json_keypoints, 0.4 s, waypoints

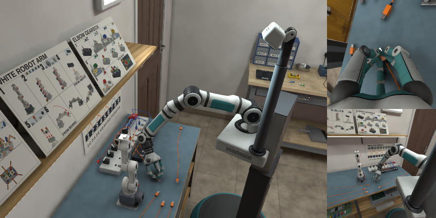R 426 396 20, -62 28 -73, 67 -30 -68, 16, tips 0 -13 145, 12 -4 144, 14 11 146, -13 11 146, -12 -4 144. Base. Camera -232 1455 1289, 44 -72 -53, -84 -54 5
{"arm": {"points": [499.9, 361.8, 107.8, 413.7, 401.2, 32.1, 437.4, 390.4, 7.9], "thumb": [0.0, -12.9, 144.9], "index": [11.6, -3.8, 143.8], "middle": [13.5, 10.8, 145.8], "ring": [-13.4, 10.8, 145.7], "little": [-12.1, -3.9, 143.7]}, "base": [0.0, 0.0, 0.000]}

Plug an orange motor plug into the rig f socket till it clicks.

{"arm": {"points": [499.9, 361.2, 135.3, 418.7, 398.3, 54.4, 432.4, 392.1, 40.4], "thumb": [0.0, -11.1, 144.1], "index": [10.0, -3.0, 143.1], "middle": [5.6, 8.0, 143.0], "ring": [-6.5, 8.0, 142.9], "little": [-9.8, -3.2, 143.0]}}
